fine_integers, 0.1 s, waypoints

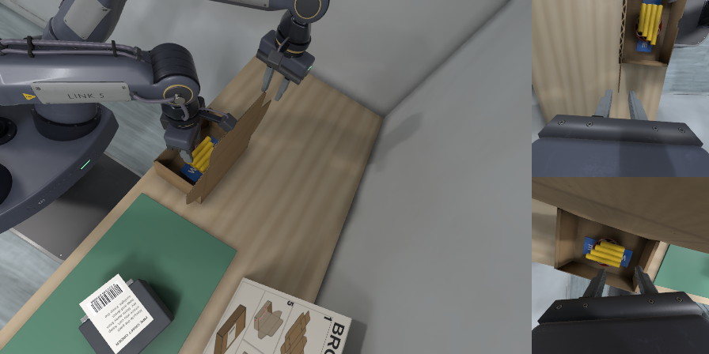R 458 190 932, 6 8 -99, 34 -94 -6, 53. L 540 396 1012, 0 -4 -100, -100 4 0, 29. Base. Camera 651 -56 1461, -2 47 -88, 84 48 24
45776,18991,93179,-30216,-5304,-1186,5279,54037,39612,101159,21615,-22413,396,2907,0,0,0

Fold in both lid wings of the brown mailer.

46239,16789,95586,-29076,-8426,-1813,5279,54037,39633,101162,21630,-22426,401,2907,-5,-36,-2
